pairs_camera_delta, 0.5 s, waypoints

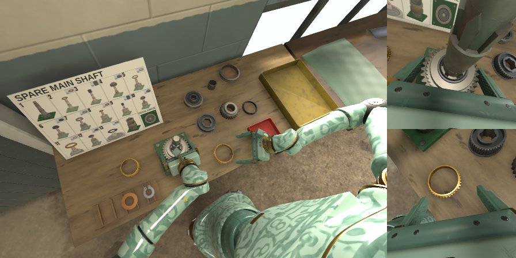R 198 86 785, -71 20 68, 10 -92 37, 104. L -72 80 737, -38 -42 82, 90 -36 24, 110. Base. Camera 783, 10 -36 -93

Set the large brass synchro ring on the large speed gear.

R: position x=-52 y=+10 z=-11 rotation rx=-0.2 ry=+1.8 rz=+4.7 | L: position x=+1 y=+1 z=-2 rotation rx=+0.3 ry=+0.0 rz=+0.1 grip=-40 | base forward=+0 left=+0 turn_left=+0.0
